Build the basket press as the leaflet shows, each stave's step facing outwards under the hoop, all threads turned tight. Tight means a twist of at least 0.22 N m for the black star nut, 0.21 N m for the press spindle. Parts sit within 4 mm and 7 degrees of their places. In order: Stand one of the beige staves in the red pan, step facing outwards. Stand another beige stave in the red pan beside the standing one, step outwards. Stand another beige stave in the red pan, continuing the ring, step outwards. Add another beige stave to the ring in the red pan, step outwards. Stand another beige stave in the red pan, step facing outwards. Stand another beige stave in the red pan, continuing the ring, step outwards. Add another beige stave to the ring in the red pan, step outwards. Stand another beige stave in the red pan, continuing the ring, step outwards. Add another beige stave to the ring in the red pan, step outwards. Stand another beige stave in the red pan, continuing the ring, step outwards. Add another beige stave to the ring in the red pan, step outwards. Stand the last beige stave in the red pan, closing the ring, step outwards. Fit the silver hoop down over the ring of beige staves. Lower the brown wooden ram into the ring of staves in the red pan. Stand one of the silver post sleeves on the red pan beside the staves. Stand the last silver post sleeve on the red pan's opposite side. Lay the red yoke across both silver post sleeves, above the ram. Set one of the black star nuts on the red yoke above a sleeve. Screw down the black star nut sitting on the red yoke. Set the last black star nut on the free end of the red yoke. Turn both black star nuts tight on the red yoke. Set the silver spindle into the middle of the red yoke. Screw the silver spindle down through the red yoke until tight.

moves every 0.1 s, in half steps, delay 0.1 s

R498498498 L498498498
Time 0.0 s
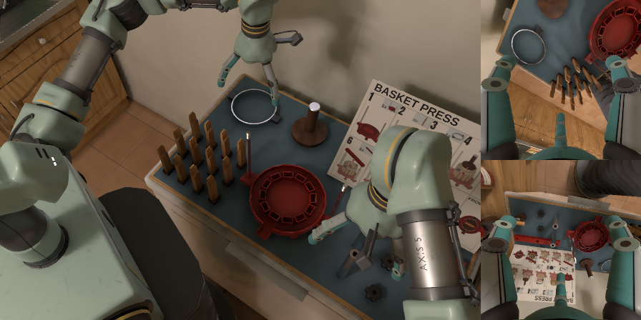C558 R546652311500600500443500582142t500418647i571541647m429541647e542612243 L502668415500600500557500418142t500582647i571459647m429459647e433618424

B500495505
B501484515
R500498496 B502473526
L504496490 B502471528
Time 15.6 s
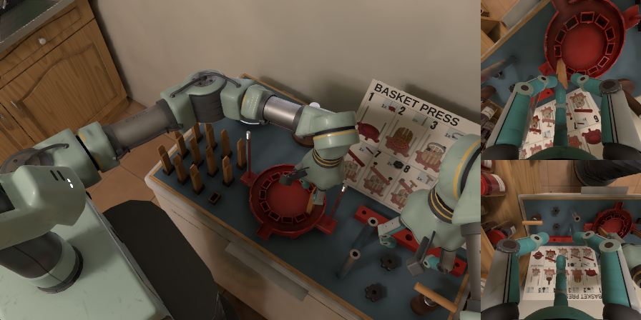C558 R566652307500600500457500590044t500470646i526515646m474515647e552613241 L536693355500600500424500565023t500527646i513492647m487492647e475646387

L401436518500620500500
L373466525500644500500
L359492529500656502500
L355512533500660502500
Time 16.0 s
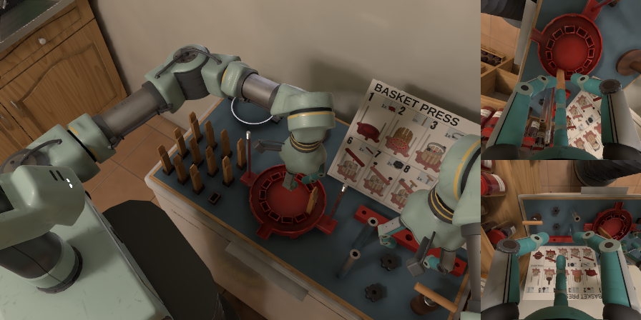C558 R566652307500600500457500590044t500470646i526515646m474515647e552613241 L523686357501600500472500596023t500527646i513492647m487492647e468641396

L355522535500662502500
L355528539500662502500
L358530543500662502500
L360532547500662502500e380496567
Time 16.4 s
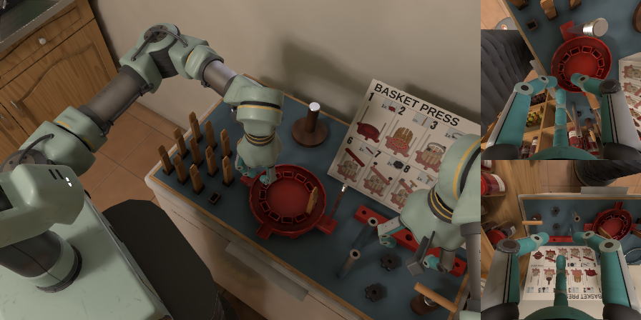C558 R566652307500600500457500590044t500470646i526515646m474515647e552613241 L502689363501600500555499584023t500527646i513492647m487492647e452638409

L362536549500662502500
L364540551500662502500
L366540553500660500500
L370540551500650500500
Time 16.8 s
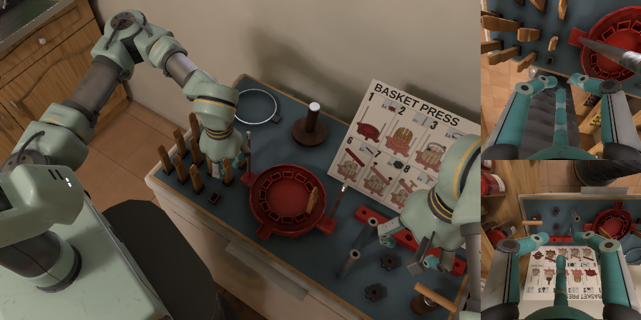C558 R566652307500600500457500590044t500470646i526515646m474515647e552613241 L481695371500600500599500513023t500527646i513492647m487492647e433638419

L378540547500632500500
L401536536500594500500
L429530527500556500500
L456520514
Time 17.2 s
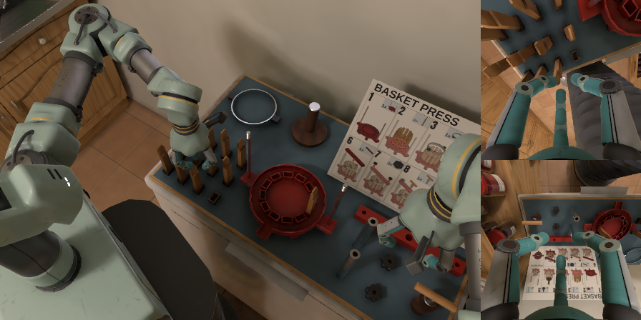C558 R565652308500600500457500590044t500470646i526515646m474515647e552613241 L463701378501600500586499450023t500527646i513492647m487492647e412638425

hold
hold
hold
hold
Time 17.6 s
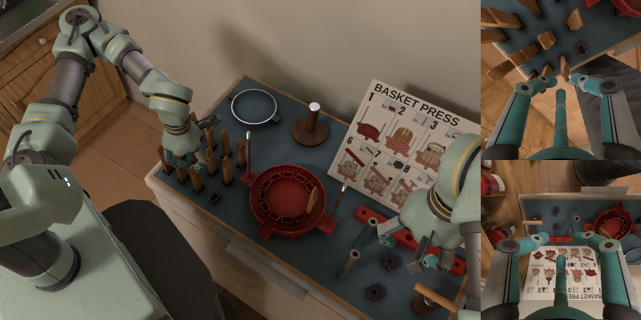C558 R566652308500600500457500590044t500470646i526515646m474515647e552613241 L459703380501600499583499444023t500527646i513492647m487492647e406639426

L498498500
L498500500
L500506498
L502514496
L502530494
L502542494
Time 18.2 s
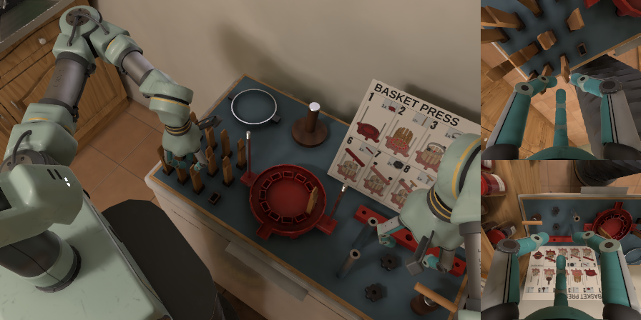C558 R565652308500600500457500590044t500470646i526515646m474515647e552613241 L459704380500600499583499444023t500527646i513492647m486492647e406639426

L500542496
L500534498
L498522498
L498510498502500500500
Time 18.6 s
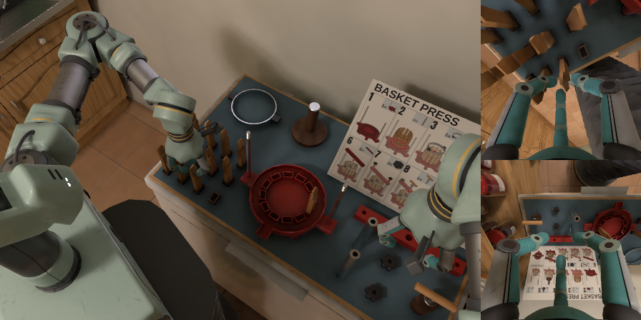C558 R566652308500600500457500590044t500470646i526515646m474515647e552613241 L460711379500600499583499444023t500527646i513492647m487492647e407643426

hold
hold
hold
Lt500494501i496503500m504502500
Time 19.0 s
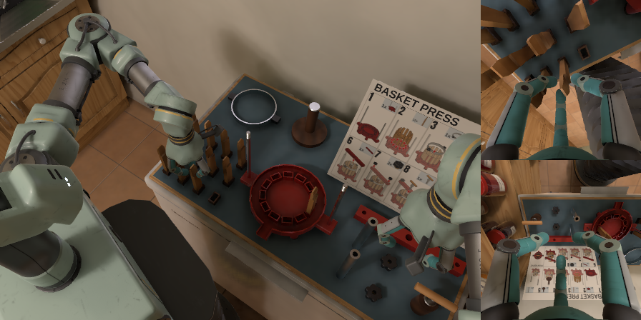C558 R566652307500600500457500590044t500470646i526515646m474515647e552613241 L460712379500600500583500444023t500527646i513492647m487492647e408644426

Lt500492500
Lt500491499i496503500m504503500
Lt500490497i496502499m504503499
Lt500490497
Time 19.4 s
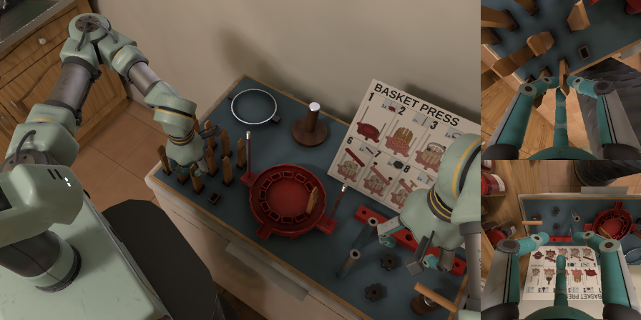C558 R566652308500600500457500590044t500470646i526515646m474515647e552613241 L460712379500600500583500444011t500518646i509495647m490494647e408644426

Lt500490498
Lt500492499i497503499m503502499
Lt500492499i497505499m505504499
Lt500491497i496507498m505506498
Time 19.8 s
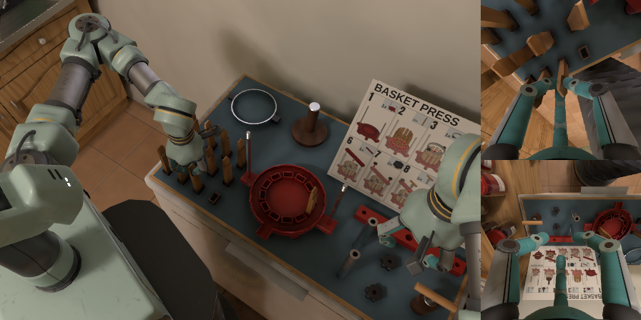C558 R566652308500600500457500590044t500470646i526515646m474515647e552613241 L460712379500600500583500444006t500512647i508493648m492493648e408644426

Lt500490497i496509497m505508497
Li495511495m504510495
Li496511495m503511496
hold
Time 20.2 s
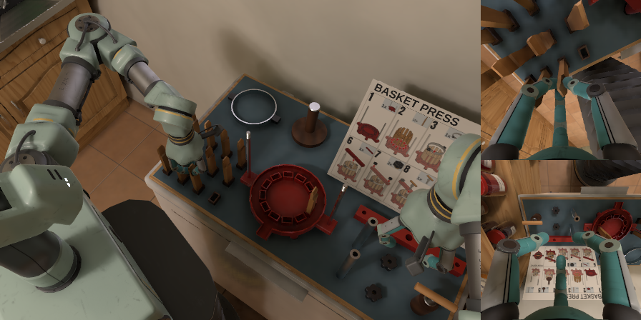C558 R566652307500600500457500590044t500470646i526515646m474515647e552613241 L460712379500600500583500444005t500513648i508495648m493495648e408644426

hold
L498486498
L500468498
L510434496500498500500
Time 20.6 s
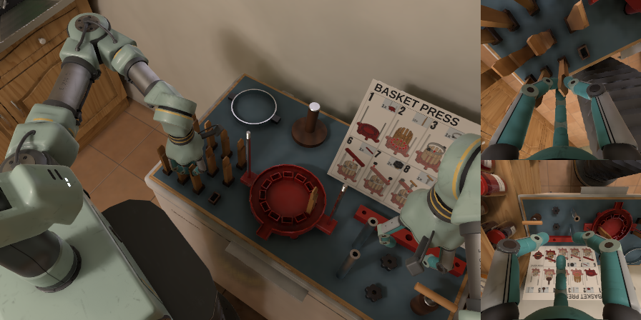C558 R566652308500600500457500590044t500470646i526515646m474515647e552613241 L460711379500600500583500444005t500513648i508495647m492495648e408643426

L524404491500492500500
L553380482500486500500
L581368473500478500500
L605368464500476500500
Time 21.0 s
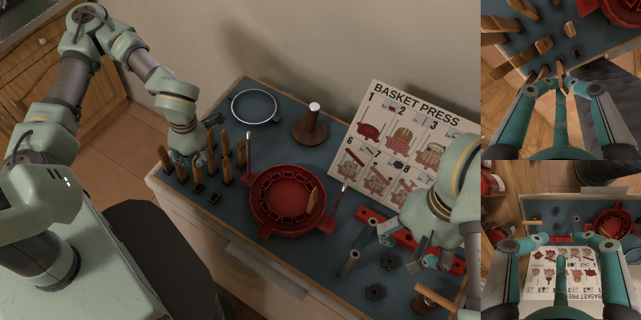C558 R565652308500600500457500590044t500470646i526515646m474515647e552613241 L466695378500600500586500449005t500514649i507496647m492496648e414634424

L621372459500474500500
L632386457500472500500
L642400457500472500500
L655428460500470500500
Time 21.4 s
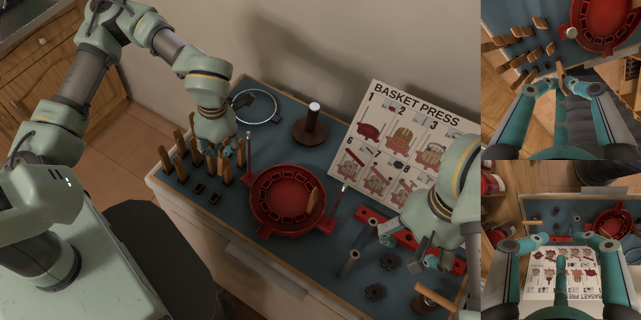C558 R566652307500600500457500590044t500470646i526515646m474515647e552613241 L486677372500600500592500462005t500514649i507496647m492496648e433622416

L665456464500472500500
L669494470500472500500
L669524476500472498500
L665552480500472498500
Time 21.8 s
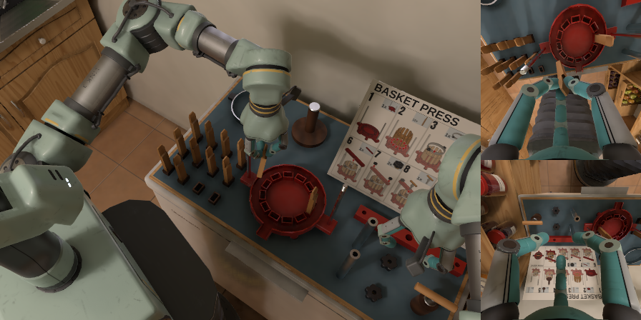C558 R566652307500600500457500590044t500470646i526515646m474515647e552613241 L509673367499600500597501475005t500514649i507496647m492496648e448618407

L656572484500472498500
L634588487502476498500
L608594492502482498500
L568584495
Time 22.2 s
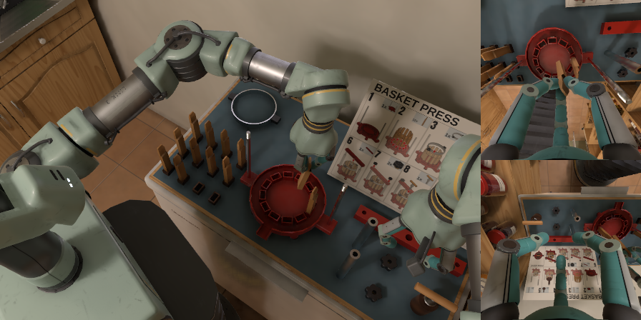C558 R566652307500600500457500590044t500470646i526515646m474515647e552613241 L535685364498600500599501490005t500514649i507496647m492496648e470627390

L536568499
L512542502
hold
hold
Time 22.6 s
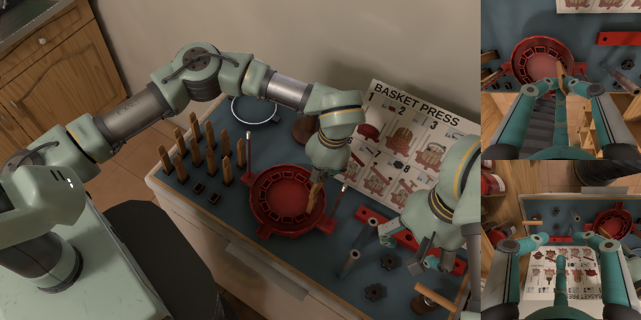C558 R566652307500600500457500590044t500470646i526515646m474515647e552613241 L540693363499600500600501492005t500514649i507496647m492496648e473632387

L496502500500500498500
hold
hold
L494498500500500498500
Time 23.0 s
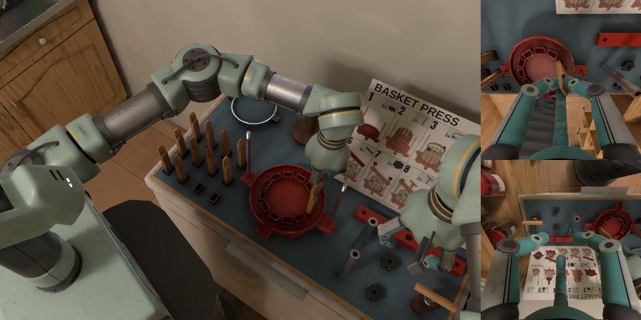C558 R566652307500600500457500590044t500470646i526515646m474515647e552613241 L540694363500600500600500492005t500514649i507496647m492496648e473633387

L492500500500500494500
L490504498498500490500
L490508496498500488500
L490510496498500490500
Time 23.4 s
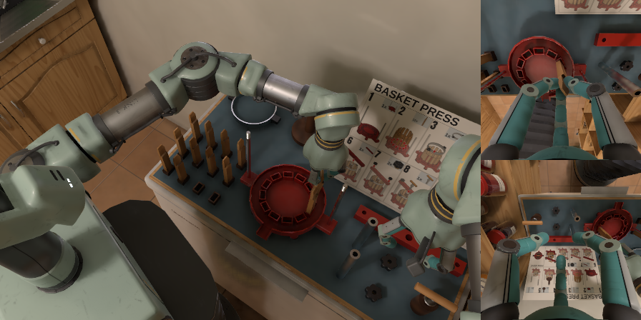C558 R566652307500600500457500590044t500470646i526515646m474515647e552613241 L540695363503600499600497492005t500514649i507496647m492496648e472634389

L492512498
L494512498
L494512500500500500500
L492512500500500504500
